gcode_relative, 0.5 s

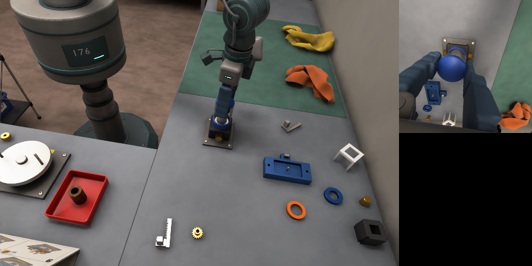R 638 273 917, -1 -1 -100, -63 77 0, 50. Camera 1030 -79 1390, -53 36 -77, 50 86 6

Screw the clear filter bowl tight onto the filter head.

G91 G1 X26.3 Y-0.1 Z-0.4 A0.1 B-0.1 C-63.1 S42.0
